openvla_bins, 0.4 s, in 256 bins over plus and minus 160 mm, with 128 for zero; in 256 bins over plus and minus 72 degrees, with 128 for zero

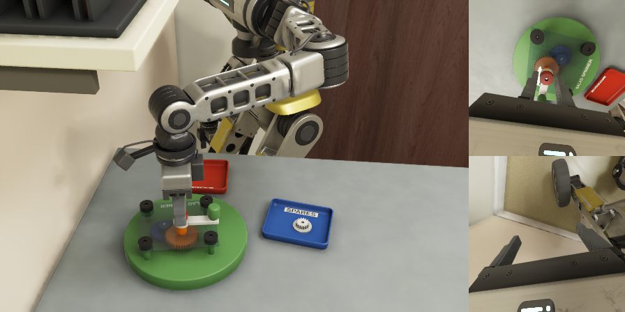R -93 -11 1873, 0 82 58, 45 52 -73, 110. L -97 99 873, -1 82 58, -10 -57 81, 33. Base. Camera 1532, 0 -82 -58

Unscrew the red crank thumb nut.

128 128 128 128 128 128 255 128 128 128 128 142 138 91 128 128 128
